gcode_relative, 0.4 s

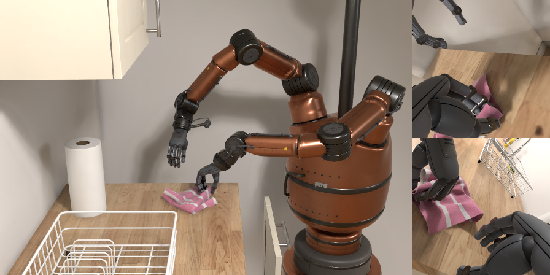R 532 -307 994, 6 5 -100, 88 47 7, 40, tips 13 13 105, 18 66 105, 3 66 105, -10 66 102. L 524 -172 927, 1 -1 -100, -41 91 -2, 9, tips 13 -28 105, 18 -49 106, 3 -49 106, -10 -51 102. Camera 1668 1024 1694, -65 -68 -33, -72 69 -1

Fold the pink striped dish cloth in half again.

T2 G91 G1 X0.0 Y0.0 Z0.0 A0.0 B0.0 C0.0 S0.0
T2 M100 (thumb) -0.1 -7.2 -0.7
T2 M100 (index) -0.3 7.2 -1.5
T2 M100 (middle) -0.1 7.1 -0.8
T2 M100 (ring) 0.0 7.1 0.1
